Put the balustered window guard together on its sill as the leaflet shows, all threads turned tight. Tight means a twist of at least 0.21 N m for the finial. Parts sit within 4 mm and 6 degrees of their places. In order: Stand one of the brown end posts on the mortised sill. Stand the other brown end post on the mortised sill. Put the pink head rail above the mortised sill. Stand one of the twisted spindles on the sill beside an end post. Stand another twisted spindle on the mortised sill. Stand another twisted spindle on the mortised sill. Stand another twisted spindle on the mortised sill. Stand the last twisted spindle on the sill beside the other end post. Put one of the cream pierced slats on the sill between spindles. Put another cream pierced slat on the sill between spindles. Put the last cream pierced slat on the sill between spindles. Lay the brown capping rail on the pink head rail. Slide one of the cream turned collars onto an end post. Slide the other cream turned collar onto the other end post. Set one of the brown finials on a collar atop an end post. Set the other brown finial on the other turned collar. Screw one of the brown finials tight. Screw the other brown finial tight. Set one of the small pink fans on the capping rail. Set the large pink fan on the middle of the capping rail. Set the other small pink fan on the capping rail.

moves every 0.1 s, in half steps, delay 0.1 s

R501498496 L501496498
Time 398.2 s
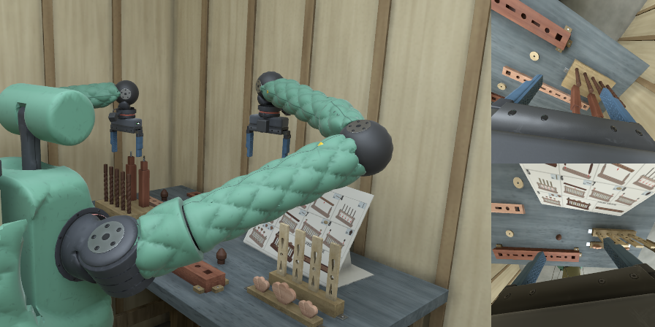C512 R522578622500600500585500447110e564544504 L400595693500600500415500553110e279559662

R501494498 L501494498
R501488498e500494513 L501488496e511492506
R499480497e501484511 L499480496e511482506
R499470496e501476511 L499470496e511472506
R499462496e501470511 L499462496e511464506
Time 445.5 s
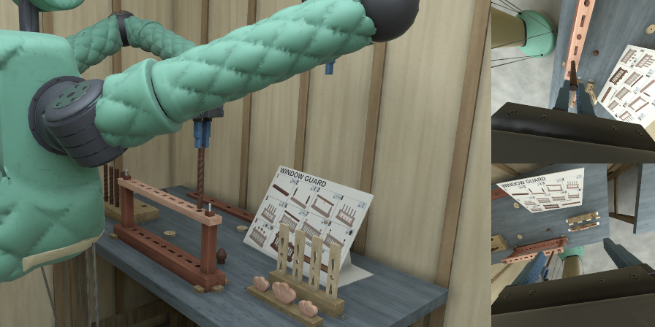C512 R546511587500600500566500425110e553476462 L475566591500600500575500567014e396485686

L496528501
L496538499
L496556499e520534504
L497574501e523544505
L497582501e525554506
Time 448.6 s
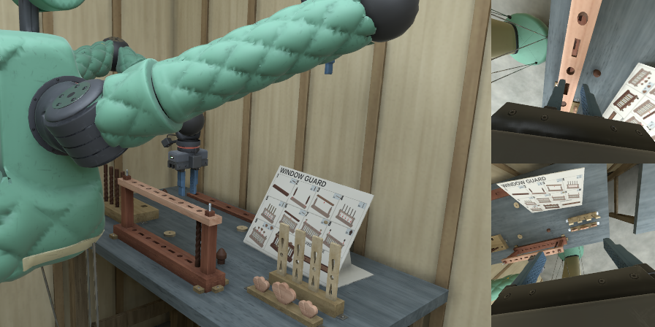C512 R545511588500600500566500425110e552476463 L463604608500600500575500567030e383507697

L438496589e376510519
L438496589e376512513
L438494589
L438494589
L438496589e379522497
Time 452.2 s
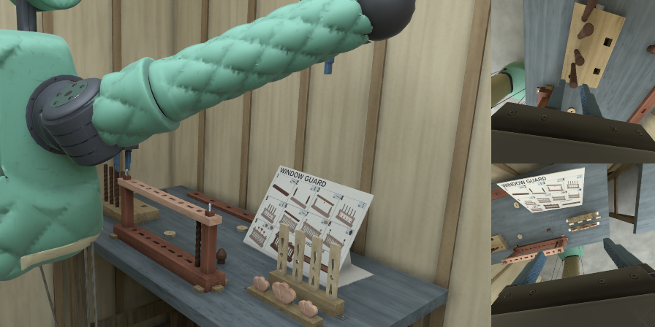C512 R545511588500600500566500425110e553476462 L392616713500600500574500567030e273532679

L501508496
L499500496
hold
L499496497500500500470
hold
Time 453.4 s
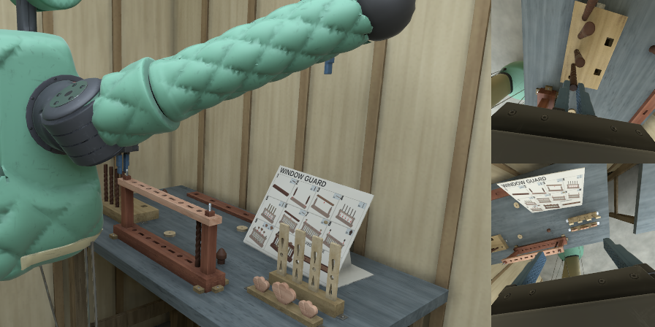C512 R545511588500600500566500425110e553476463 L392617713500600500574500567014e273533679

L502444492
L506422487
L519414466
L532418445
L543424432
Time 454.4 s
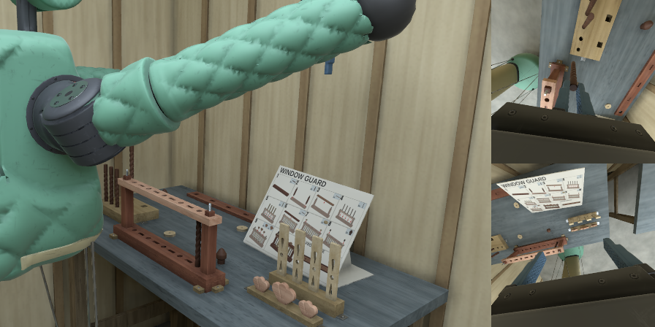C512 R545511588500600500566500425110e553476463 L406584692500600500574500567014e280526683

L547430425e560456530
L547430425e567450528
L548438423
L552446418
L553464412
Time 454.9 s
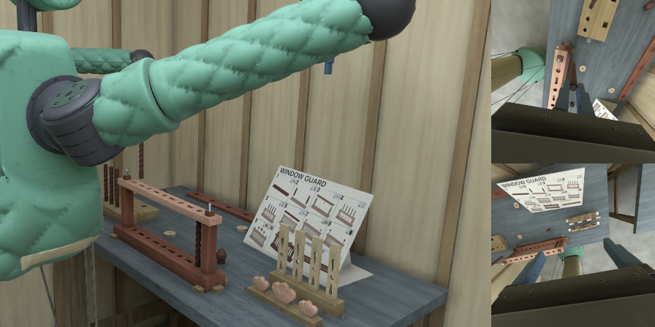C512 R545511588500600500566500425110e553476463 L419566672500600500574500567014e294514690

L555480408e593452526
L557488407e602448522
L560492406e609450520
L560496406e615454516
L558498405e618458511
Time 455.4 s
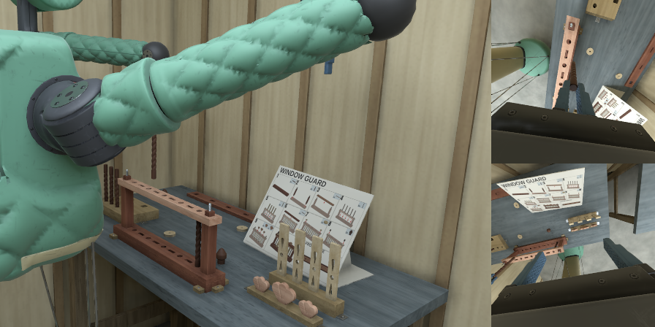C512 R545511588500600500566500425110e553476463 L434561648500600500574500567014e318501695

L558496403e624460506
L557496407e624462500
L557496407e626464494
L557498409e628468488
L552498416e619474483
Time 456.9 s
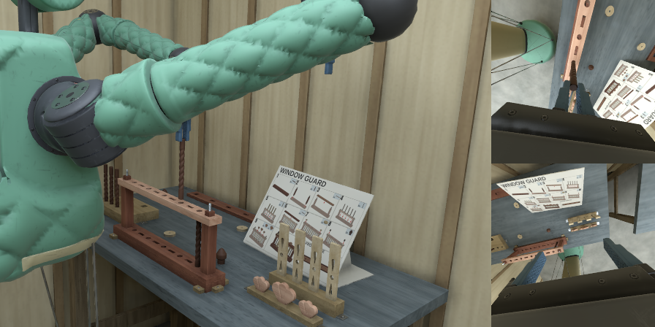C512 R546511587500600500566500425110e553476462 L460565607500600500575500567014e371485693

L496518501
L496528501
L496540499501500498500
L496558499e520534509
L496574499e524538510
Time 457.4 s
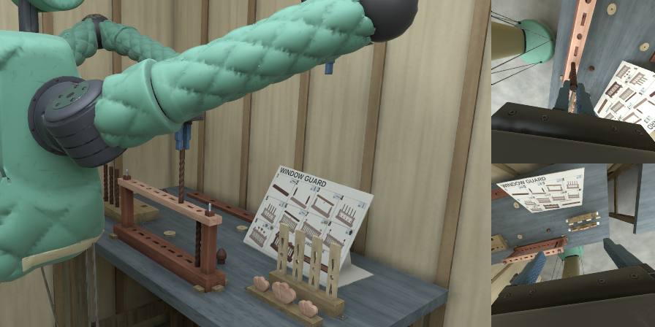C512 R546511587500600500566500425110e553476462 L460572608500600500574500567014e372489694

L498580499e526548510
L497584501e526554510
L497582501e527554509
L496580501e525550508
L496570499
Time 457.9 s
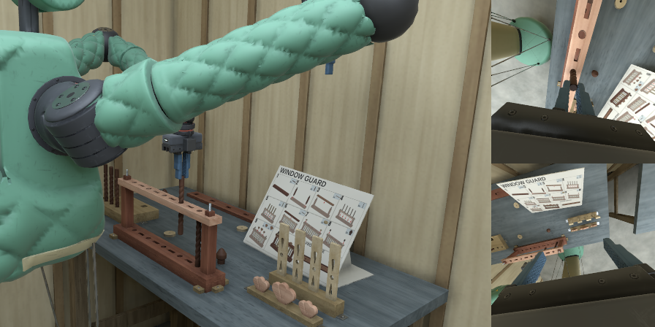C512 R546511588500600500566500425110e553476462 L460594608500600500575500567014e379500696

L496558499
L496538499
L496524501
L498514499
L498510499
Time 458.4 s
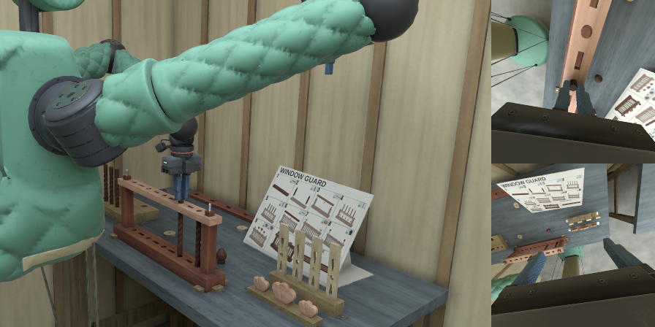C512 R546511588500600500566500425110e553476462 L460609608500600500574500567014e383509697

L496504499
hold
hold
L497498501
hold
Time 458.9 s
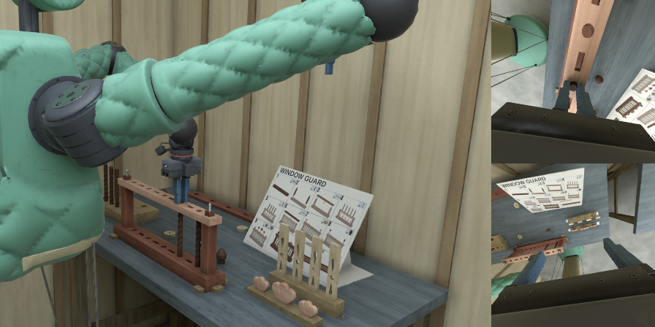C512 R546511587500600500566500425110e553476462 L460610608500600500575500567014e383510697

hold
hold
L496498501
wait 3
L497500501500500500516
hold
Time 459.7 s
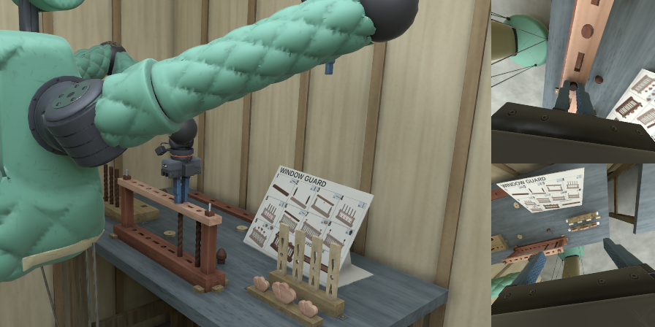C512 R546511587500600500566500425110e553476462 L460611608501600500575500567014e383510697

L496498501
hold
L496490499
L497478501
L487468515
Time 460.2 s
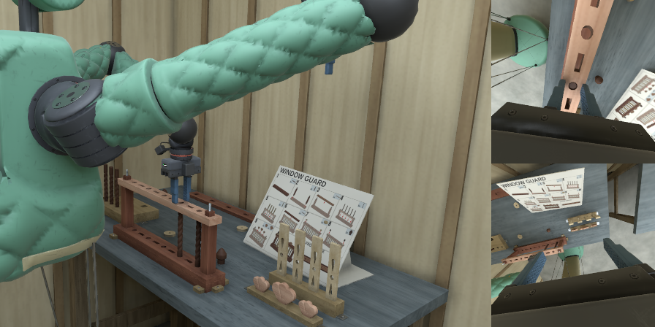C512 R546511588500600500566500425110e553476462 L459610608500600500575500567030e383510697

L471464539e438482510
L454468565e403486515
L443478580e381500517
L435486591e370512511
L437486593e368514506
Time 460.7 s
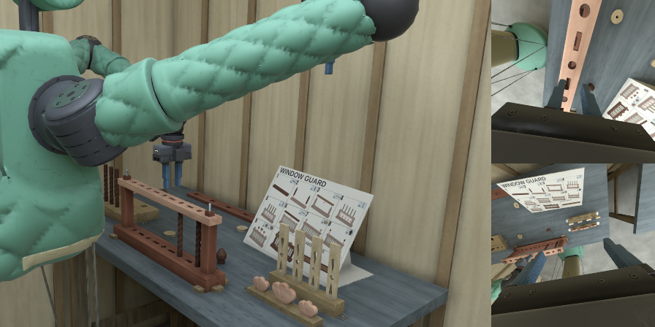C512 R546511587500600500566500425110e553476462 L449602623501600500575500567030e362506700

L440486590e376518500
L440486588e380520493
L438488587e382522487
L438486589e388526481
L440484588e400526478
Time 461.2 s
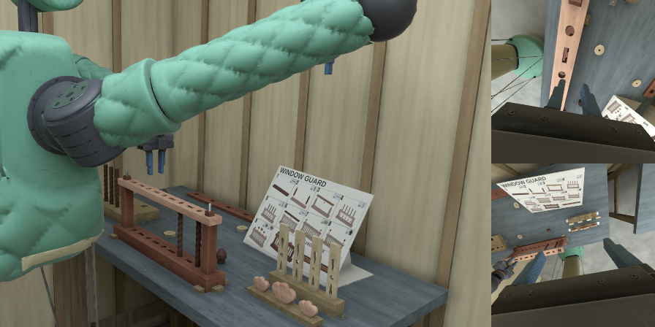C512 R545511588500600500566500425110e553476463 L433599648501600499575500567030e324511699

L440484590e403528475
L439486592e408532473
L440492590e423530471
L440498590e429530471
L440506588e440528472
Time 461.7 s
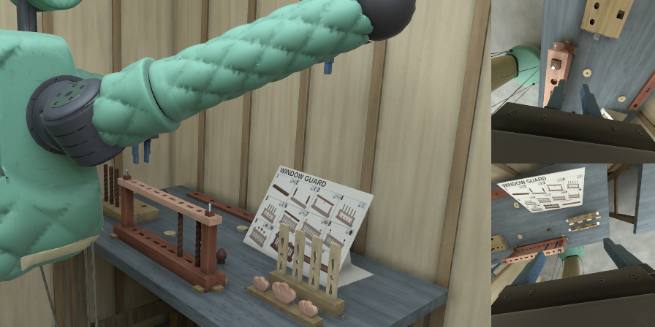C512 R545511588500600500566500425110e553476463 L416597674501600499575500567030e294519691

L442514584
L441520586
L441524586
L443524585
L441526586
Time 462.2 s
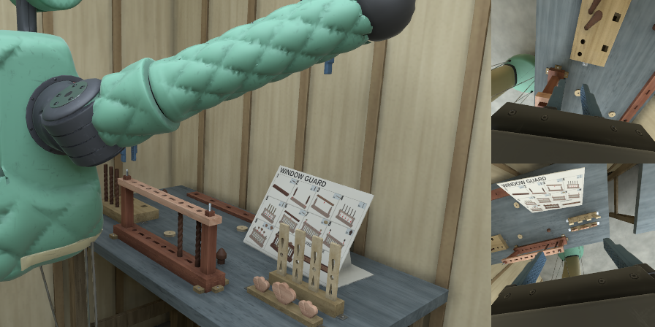C512 R545511588500600500566500425110e553476463 L400603698501600499575500567030e276529682

L442524584
L445524579
L451526573
L464526554
L481526526
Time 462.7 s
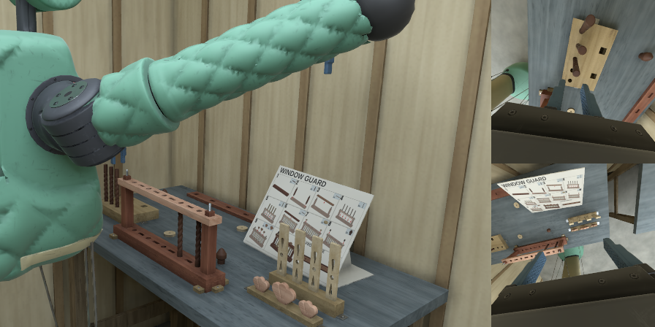C512 R545511588500600500566500425110e553476462 L385611720501600499574500567030e268534676

L496518505
hold
L499498496
L499496496
hold
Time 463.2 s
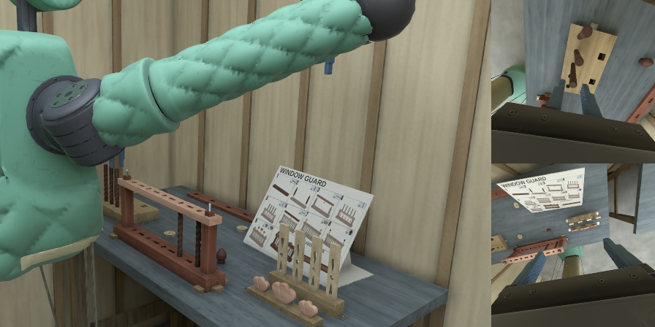C512 R545511588500600500566500425110e553476462 L384614722500600500574500567030e268534676

hold
hold
L502494494
hold
hold
L501496496
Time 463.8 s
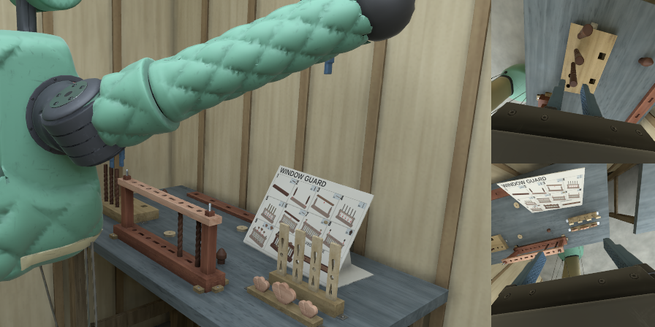C512 R545511588500600500566500425110e553476463 L384614722500600500574500567030e268534676

hold
hold
L499502497
L499510497
L499514497
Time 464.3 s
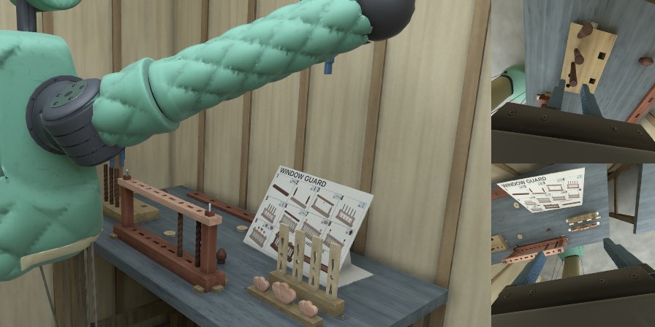C512 R545511588500600500566500425110e553476463 L385614722500600500574500567030e268534676

L499512497
L501506498
hold
hold
L499496496500500500470
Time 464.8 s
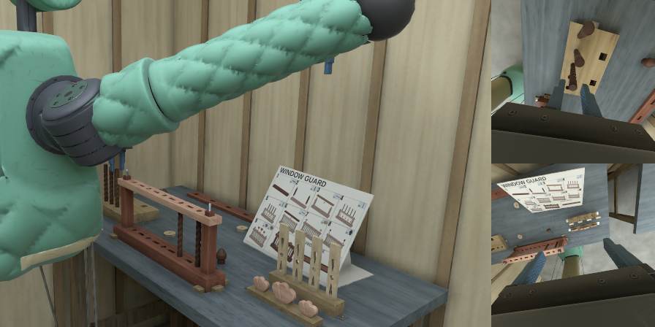C512 R545511588500600500566500425110e553476462 L385618722500600500574500567030e269534676

hold
hold
hold
hold
L499486497
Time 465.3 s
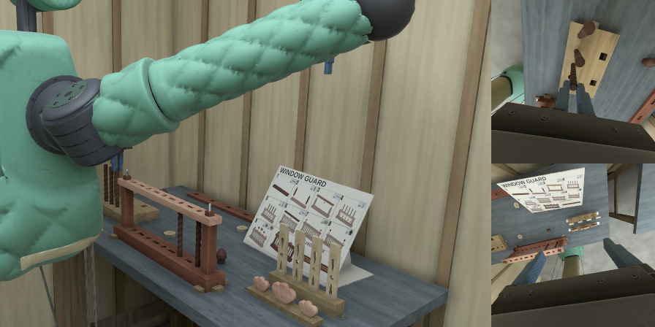C512 R545511588500600500566500425110e553476462 L385618722500600500574500567014e269534676

L499472497
L502448494
L504424489
L515412471
L530412451
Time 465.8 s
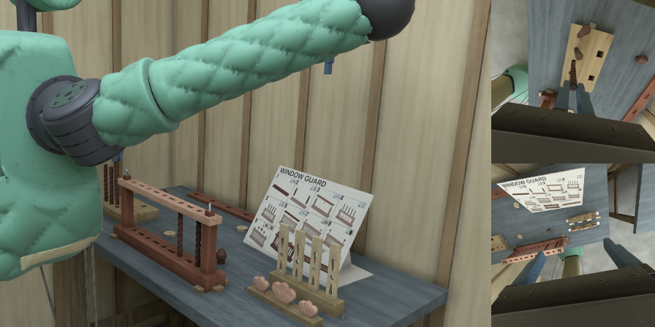C512 R545511588500600500566500425110e553476462 L385606720501600500574500567014e267534675

L540420435
L544424428
L545424426
L545426426
L543426426e542466526
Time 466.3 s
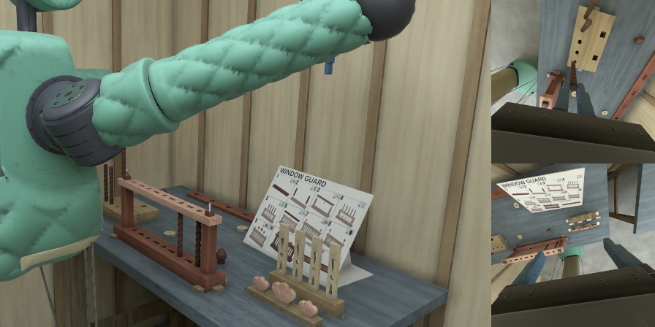C512 R545511588500600500566500425110e553476463 L396585703500600500574500567014e271531678

L542426427e548460528
L545426426e553456530
L545430424
L549438419
L551454413
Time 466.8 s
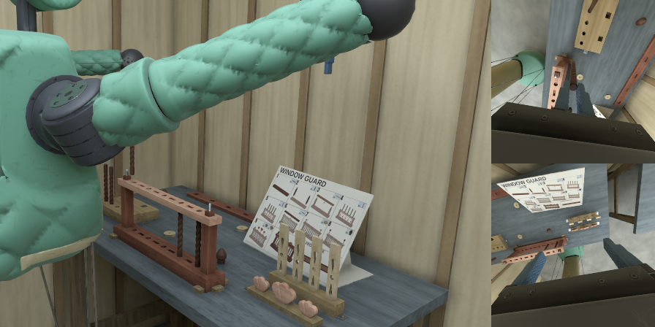C512 R545511588500600500566500425110e553476463 L408566684500600500574500567014e281522684

L554470410
L556484404e583446531
L558492403
L556496404
L556498403
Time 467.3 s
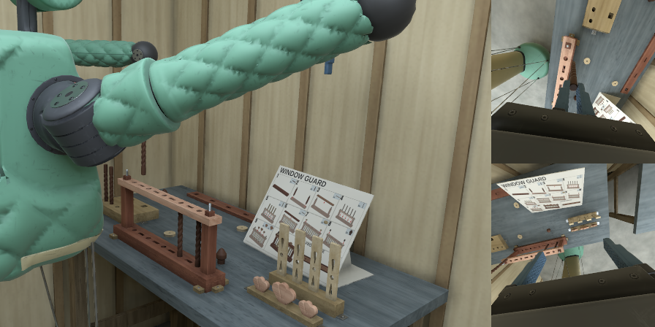C512 R545511588500600500566500425110e553476463 L423561659500600500574500567014e299510691

L558496405e608450522
L558496403e616446518
L558496405e620452513
L555498408e620456507
L547498420
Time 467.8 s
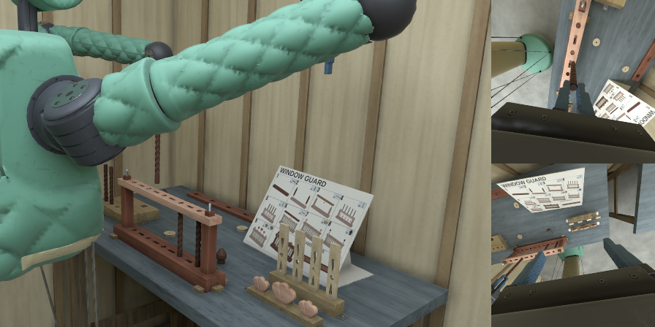C512 R545511588500600500566500425110e553476463 L439561634500600500574500567014e327496696

L530506445
L513516473
L502514492
hold
hold
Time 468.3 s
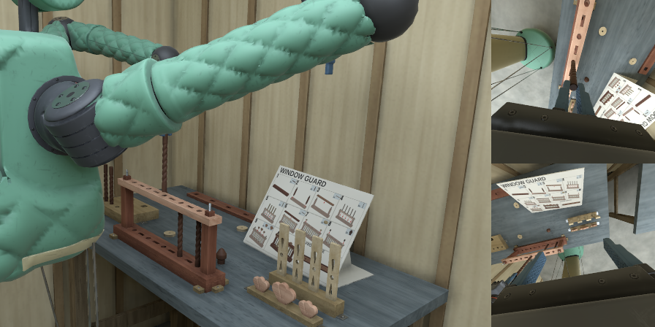C512 R546511588500600500566500425110e553476463 L445564624500600500575500567014e343492697

hold
hold
hold
L498498499
hold
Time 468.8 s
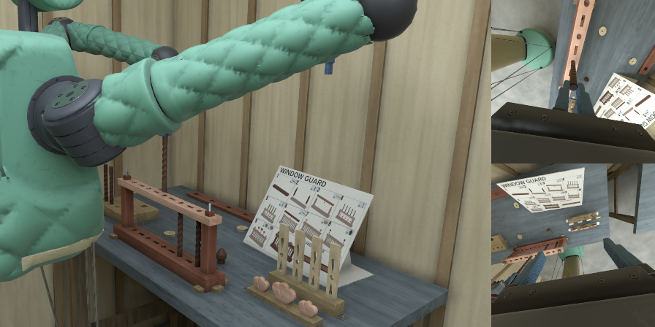C512 R546511588500600500566500425110e553476463 L445564624500600500575500567014e343492697

L496498499
hold
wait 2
L499504497
L499510496
L499514497
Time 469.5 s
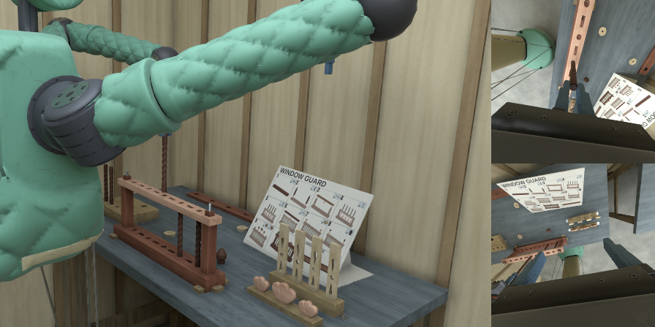C512 R545511588500600500566500425110e553476463 L445565625500600500574500567014e343492697

L499518497
L499528497e513512504
L496542499e515518505
L496560499e518530510
L498574499e524540512
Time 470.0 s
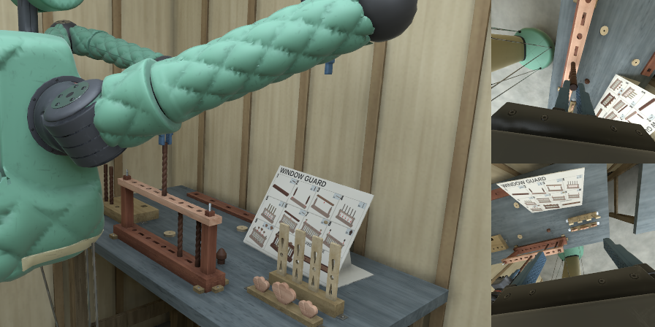C512 R545511588500600500566500425110e553476463 L445572624500600500574500567014e344495698

L498580499e525544512
L499582497e528542511
L497584497
L496580499
L496568499
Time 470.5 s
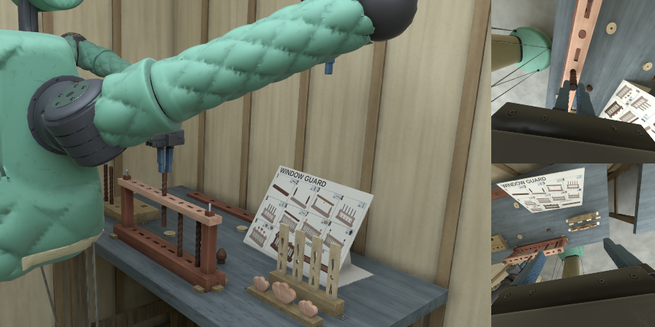C512 R546511588500600500566500425110e553476463 L445595624500600499575500567014e350505700

L499558497
L499538497e518520504
L498524499
L498514499
L499510497
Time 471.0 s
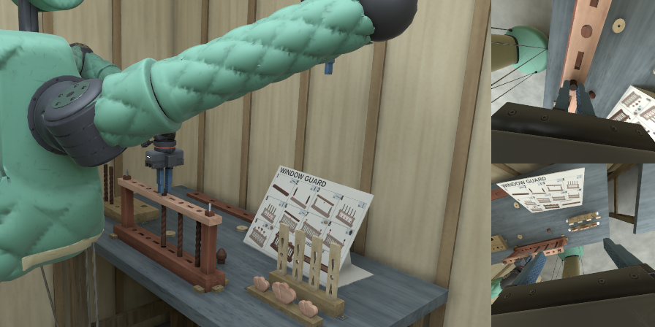C512 R545511588500600500566500425110e553476462 L445609624500600500575500567014e354513702

hold
L498500499
hold
hold
L498496499500500500516
hold
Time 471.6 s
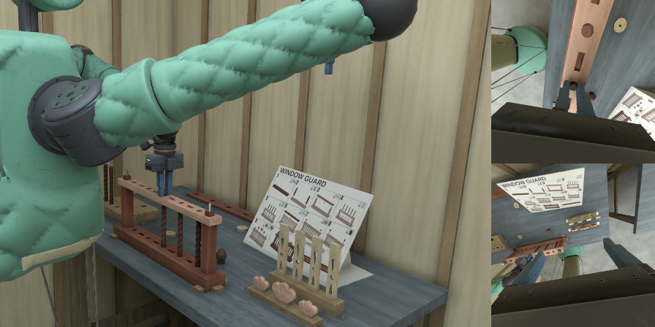C512 R545511588500600500566500425110e553476462 L445611624500600500575500567014e354514702

L499498497
hold
L498496499
L498484499
L494472504
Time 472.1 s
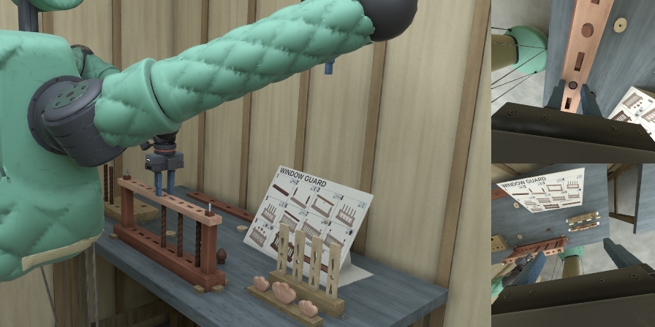C512 R546511588500600500566500425110e553476463 L445611624500600499575500567030e354514702

L479464527
L462462553e417490497
L447468573e391498492
L439476585e378512488
L438482589e377520484
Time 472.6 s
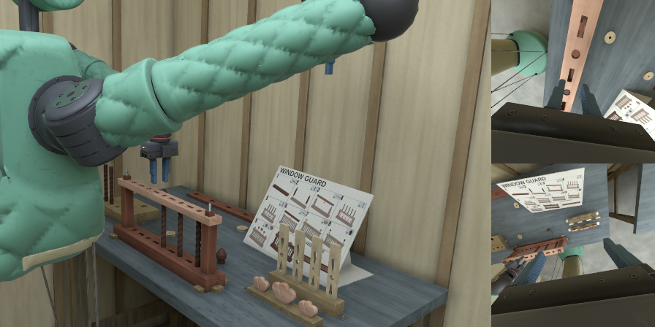C512 R546511588500600500566500425110e553476462 L438602635501600500575500567030e336512701

L438482594e388522477
L441482592e393524474
L444480589e406526472
L442484589e413528470
L442488590e424528469
